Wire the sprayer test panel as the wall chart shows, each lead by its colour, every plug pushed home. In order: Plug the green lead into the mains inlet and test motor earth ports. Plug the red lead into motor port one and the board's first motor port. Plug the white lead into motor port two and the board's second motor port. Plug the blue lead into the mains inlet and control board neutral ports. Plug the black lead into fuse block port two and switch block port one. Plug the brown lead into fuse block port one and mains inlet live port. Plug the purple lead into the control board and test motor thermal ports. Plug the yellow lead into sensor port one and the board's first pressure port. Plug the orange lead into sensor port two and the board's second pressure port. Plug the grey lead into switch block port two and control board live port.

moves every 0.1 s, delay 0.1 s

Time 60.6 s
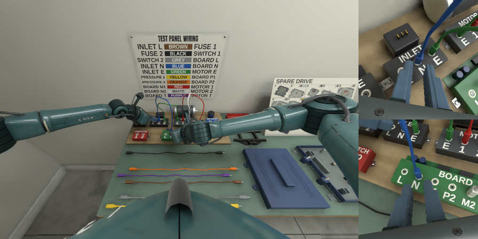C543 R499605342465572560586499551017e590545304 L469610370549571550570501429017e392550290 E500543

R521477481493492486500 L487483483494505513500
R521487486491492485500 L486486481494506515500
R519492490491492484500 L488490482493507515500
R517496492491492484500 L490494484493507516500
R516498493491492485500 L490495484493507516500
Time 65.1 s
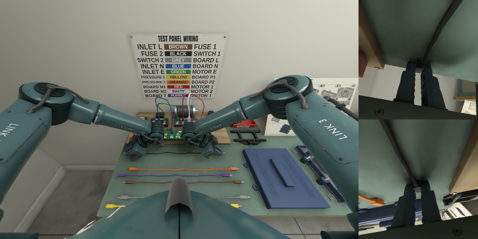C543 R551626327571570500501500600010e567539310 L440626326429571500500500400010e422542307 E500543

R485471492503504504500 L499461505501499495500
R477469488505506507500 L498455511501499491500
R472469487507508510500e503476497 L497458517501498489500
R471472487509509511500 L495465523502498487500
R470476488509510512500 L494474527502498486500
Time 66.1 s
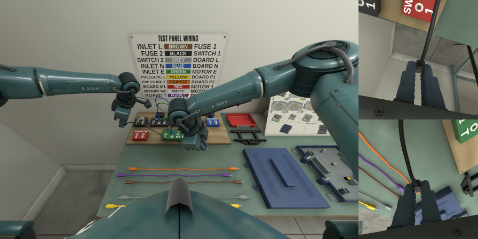C543 R525601318544590505530480593010e569522308 L436596346462592501506504400010e403525297 E500543

R461489501510509513500 L493496525502498485500
R460490503510510513500 L494496523502498485500
R459492506509510513500 L495497520502498485500
R457493507509509513500 L496499517503498485500
R456494509510509513500 L497500514503498485500
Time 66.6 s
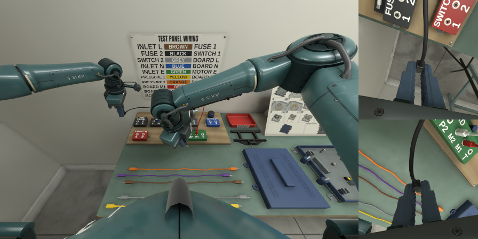C543 R504595319524596516551473581010e562520308 L433593359489599504511505401010e398528295 E500543

R455495510510509514500e477498499 L499501511502498485500
R454495511510510514500 L501502510502498485500
R454495511510510514500 L502504508502498485500
R456497511510509513500 L503506506502498485500
R458498512510509513500 L504507506502497484500
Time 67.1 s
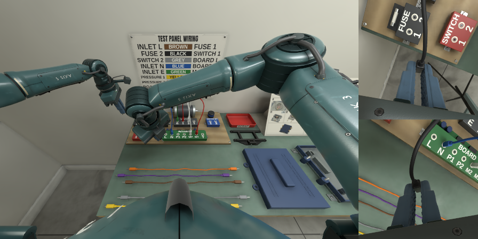C543 R480592324505595531571475565010e549520308 L433594365517598508516505401010e394533292 E500543

R461499512510509513500 L506508506503497484500
R464501512510509514500 L507510506503498485500
R468504512510509514500 L507512506502498485500
R472507513510510513500 L509512506502498485500
R478511513510510513500 L510513506502498485500
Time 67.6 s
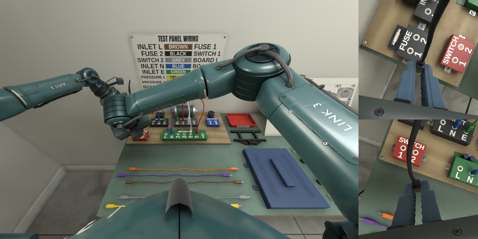C543 R460592331490587549587483547010e537524306 L436598368543589513522503402010e391541289 E500543

R483515513510509513500 L511515506502498485500
R487523516509508513500 L513519506502498485500
R489530520508508512500 L515521506502498487500
R492532522506506508500e493535500 L511517505501499491500
R493529522504503504500e494534498 L508510503501499495500
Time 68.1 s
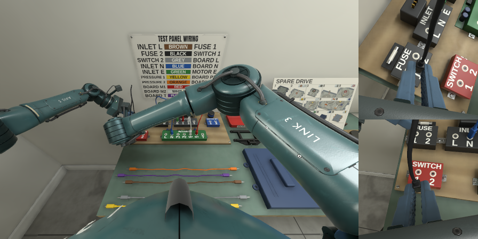C543 R451602340482574565596497529010e530533305 L443607371565574517526500403010e392552289 E500543

R494519523502501502500e494521497 L513505503
R494508522e495511497 L519503504
R497502514e496504498 L514501504
R499501505e499502500
R500499501 L500500500e499499500
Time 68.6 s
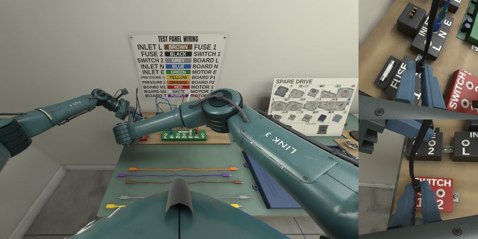C543 R448612350481571568596500526010e527545303 L449611373568571518526500404010e396556291 E500543

hold
hold
hold
hold
hold
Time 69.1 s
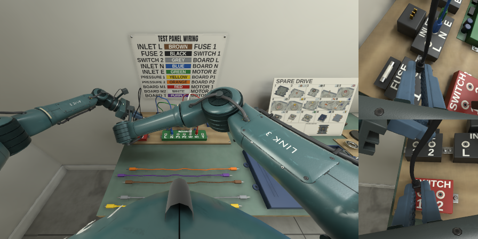C543 R448611351481570568596500526010e527543304 L449610374568571519527500404010e396555292 E500543

hold
hold
R500502500 L500501501
R500503499501500500500 L500503502500500499500
R500505499 L500505501
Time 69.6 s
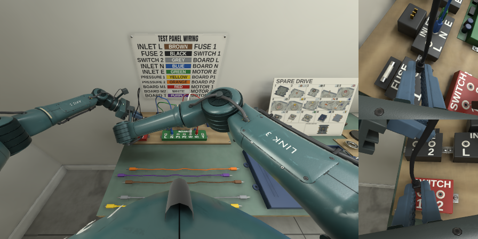C543 R448611351481570569596500526010e527544304 L449611374568571519527500404010e396555292 E500543

R500506500 L500506500
R500509500 L500510500
R500512500 L500513500500500501500
R500510500 L500509500
R500507500499500500500
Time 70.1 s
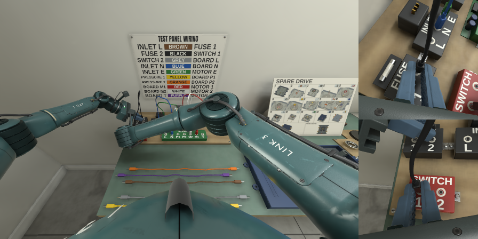C543 R448615351481569570596500526010e526546303 L449614374569570519527500404010e397557293 E500543

hold
hold
R500508500 L500508500
R500512500498500500500e501513499 L500512500
R500514500e502516499 L500515500
R499515500e501515498 L500516500499500502500
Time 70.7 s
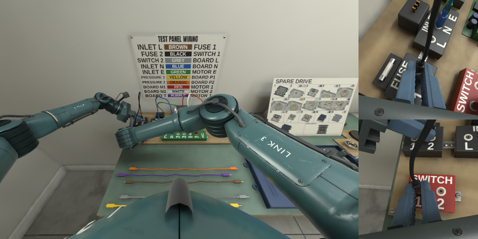C543 R448616351481569570596500526010e526548304 L449616375569570519527501404010e398558293 E500543

R499512500e500510499
R500511500
R500506500 L500505500499501501500
R500500500498500499500 L500500500
R500499500 L500499500
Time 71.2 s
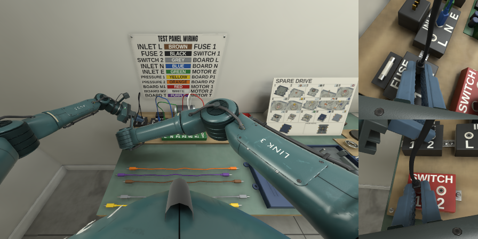C543 R448617351481569570596500526010e527550304 L449616375569570519527501404010e398558293 E500543

L500499500500500500500
hold
hold
hold
R500499500500500501510 L500499500500500500510
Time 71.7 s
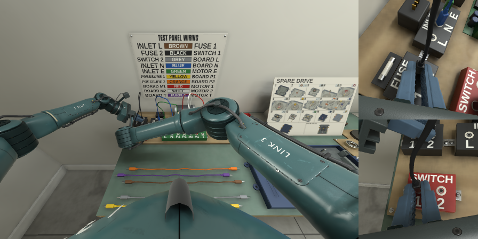C543 R448617350482570569597500526010e527550303 L449616374569570519526500403010e398558292 E500543

R500499499500500501507 L499499500500500500507
R502495495 L495495498
R503489489 L490490497
R505480482 L487486497
R507472477500499499500 L488485496500500501500
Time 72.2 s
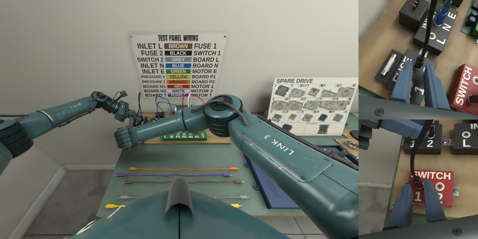C543 R449613347481570569597501526017e529548304 L447613373569570519526500404017e396557291 E500543

R508468476497497495500 L489485495499501505500
R509469475494495491500 L491486493499501509500
R513474474493493489500 L493486487498502512500
R518480473492491488500 L494487480498502513500
R522486475490491487500 L496489477498502514500
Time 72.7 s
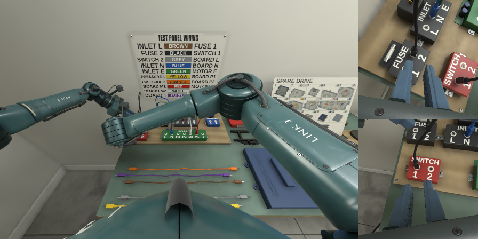C543 R454598334484577561593491535017e534536306 L442605368558580516524502403017e391549288 E500543

R523491479490491487500 L497492477498502515500e491478493
R526494482490490486500 L498494477497502515500
R529496483490490486500 L500496476497502515500
R532499484489491486500 L500497474497502515500
R535501485490491486500 L501498474498502515500
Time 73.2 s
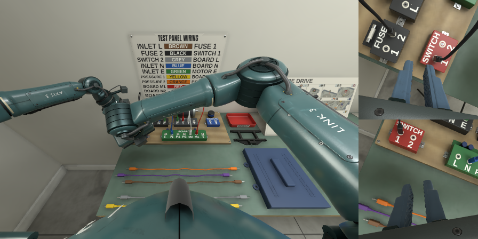C543 R468593323494590544582479554017e542529308 L440602356535593511520504402017e386539284 E500543

R537503486490491486500 L501499474498502515500
R539504487490491487500 L502499473497503515500
R541505487490491487500 L502500472497503515500
R542506487490490486500 L503501472498502515500
R543507487489490486500 L504503471498502515500
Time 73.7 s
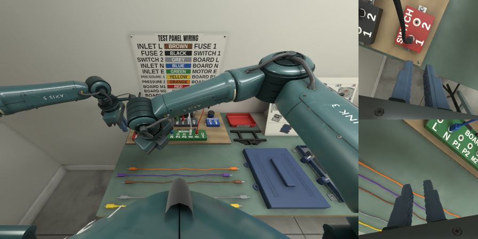C543 R488595315511596527564473571017e553527309 L441602341507600507515505401017e385533284 E500543

R544507487490491486500 L505504471497502515500e509490509
R545508486490491486500 L506505470497502515500e513489512
R544509486490491487500 L506505471498502515500e514493513
R542510486490491487500 L506507471498502516500
R542510487490490486500 L506508472497502516500
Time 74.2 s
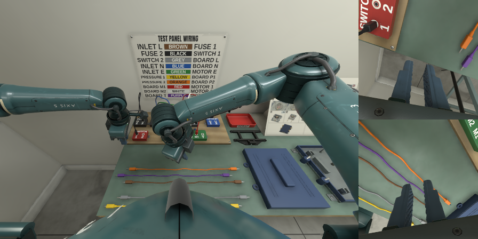C543 R511600308531594513544474586017e565527309 L443604325480598504510506401017e390529288 E500543

R541511487490490486500 L507508473497502515500
R540512488490491487500 L507508473497502515500
R538513489490491487500 L507509474497502515500
R537514490490491487500 L507510475498502515500
R536514490490490487500e505505500 L508510476498502515500
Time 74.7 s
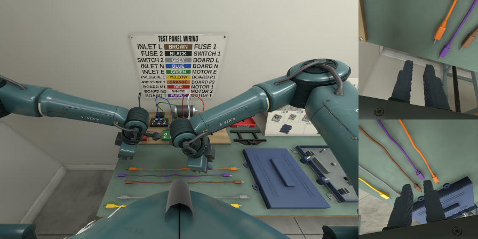C543 R533606301551586503521484596017e572530309 L447609311453588501505503400017e403530299 E500543

R536514490490490487500 L508510476498502515500
R540517490491491488500 L510512473498501514500
R542520489492493489500 L510515471498501512500
R535521490494494492500 L509517475498501509500
R524520492496496495500 L507518481499501506500
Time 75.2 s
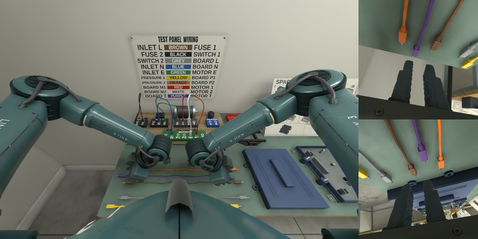C543 R553617295568573499504498600017e577535308 L452616297432573500501501400017e423538308 E500543

R512512496 L504512490
R504505499
hold
hold
R504505500 L495506500499500500500
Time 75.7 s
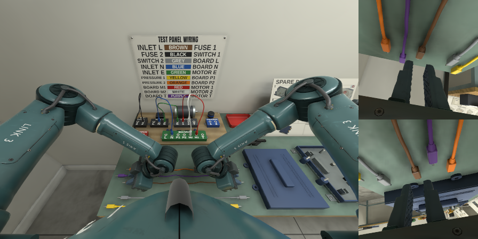C543 R558621294571571499501500600017e579539308 L453620294429571500501501400017e429544309 E500543

R508511500 L491512499
R507513500 L492514499
R504511500 L495512500500501500500
R502508501 L498509500
R501506500 L499506500500500500500
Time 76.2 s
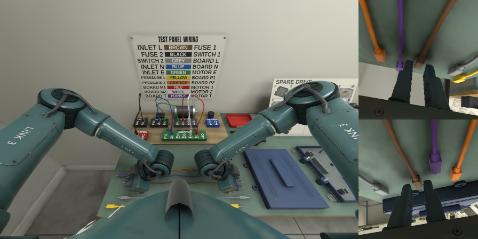C543 R561626294571571499501500600017e580542307 L450626293429571500500500400017e428546309 E500543

R500504500 L500503500
hold
hold
R500500500500500500483 L500501500500500500483
hold
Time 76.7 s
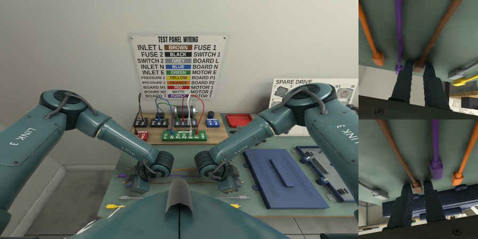C543 R561628294571571499501500600016e580543308 L450627293429571500500500400016e428547309 E500543

hold
hold
R499498501 L500499500
R496488503501501501500 L498488503500500498500
R490476506502502502500 L494476508501499497500
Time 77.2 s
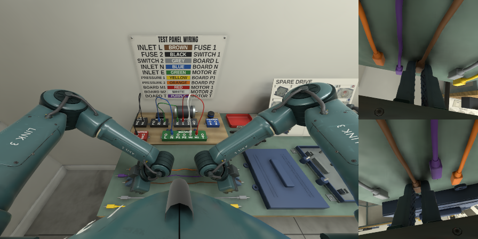C543 R561627294571571499502500600010e580543307 L450627293429571500500500400010e428547308 E500543

R480469513504504505500 L489470516502498493500
R472469520507507509500 L486471523502497490500
R472473522509509511500 L486477525503496487500
R475478520510510513500 L488485523504496485500
R475481519510510513500 L490490523505496485500
